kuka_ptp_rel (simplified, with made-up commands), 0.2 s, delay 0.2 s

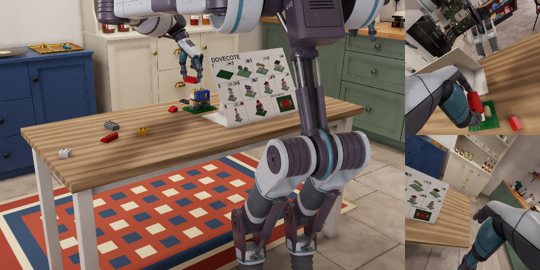R joints 39 145 -49 141 48 -4 74, 406 -489 352, 0 0 -100, 100 0 0, 119, tips 21 -14 152, 30 130 154, 6 130 155. L joints 106 40 -96 84 121 -86 -105, 670 160 155, -1 -1 -100, 81 58 -2, 37, tips 21 -19 153, 22 -96 154, 9 -56 79. Torso joints 457. Base. Camera -1159 608 594, 90 -25 -35, -26 -97 0

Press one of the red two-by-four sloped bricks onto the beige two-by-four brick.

R: PTP_REL {A1 0.13, A2 0.19, A3 -0.03, A4 0.10, A5 0.03, A6 0.09, A7 0.02}
L: PTP_REL {A1 -0.71, A2 -1.52, A3 -0.59, A4 -1.06, A5 -1.44, A6 -0.49, A7 -2.40}
L: GRIP(21.3)
